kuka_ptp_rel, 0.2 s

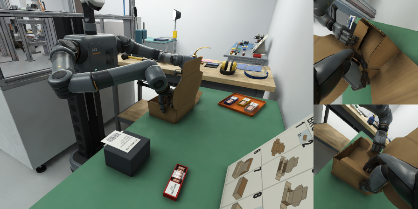R joints 56 52 -45 93 101 -68 -43, 606 -93 886, 3 9 -100, 10 99 9, 41, tips 17 20 123, 26 76 125, 6 78 125, -15 72 121. L joints 48 55 -44 101 85 -54 -55, 640 117 868, 44 -3 -90, 1 100 -2, 0, tips 17 -35 108, 24 -49 108, 6 -45 63, -14 -43 56. Torso joints 560. Base. Camera 911 -782 1275, -42 79 -44, 88 48 3

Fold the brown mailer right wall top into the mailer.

R: PTP_REL {A1 -0.28, A2 0.10, A3 0.06, A4 -0.10, A5 0.08, A6 0.05, A7 -0.38}
R: GRIP(26.2)
L: PTP_REL {A1 0.08, A2 -0.06, A3 -0.06, A4 -0.02, A5 -0.07, A6 -0.03, A7 0.08}
L: GRIP(0.3)
